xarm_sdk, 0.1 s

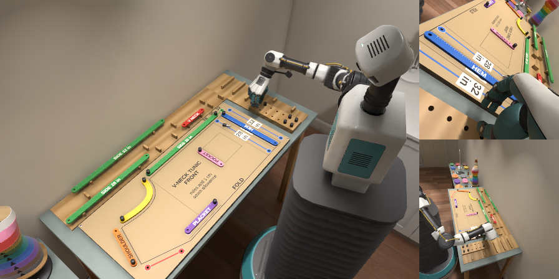R 383 -461 61, 1 3 -100, 35 93 3, 20, tips 15 30 124, 24 65 125, 6 65 125, -10 40 66, -21 40 59. Base. Camera 191 840 1248, 21 -63 -75, -95 -32 0
arm.set_servo_cartesian([383.1, -461.4, 60.9, 178.1, 0.1, 159.2])
arm.set_gripper_position(179)
arm.move_thumb(15.5, 29.5, 124.3)
arm.move_index(23.9, 64.8, 125.1)
arm.move_middle(6.0, 64.7, 125.4)
arm.move_ring(-9.8, 40.2, 65.8)
arm.move_little(-21.0, 39.6, 59.3)
base.move(0.0, 0.0, 0.0)

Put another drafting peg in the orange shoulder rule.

arm.set_servo_cartesian([360.9, -502.8, 60.0, 178.3, 0.0, 159.1])
arm.set_gripper_position(176)
arm.move_thumb(15.6, 30.1, 124.3)
arm.move_index(23.9, 64.3, 125.2)
arm.move_middle(5.9, 64.4, 125.4)
arm.move_ring(-9.8, 40.1, 65.7)
arm.move_little(-20.7, 39.5, 59.3)
base.move(0.1, 0.1, 0.0)
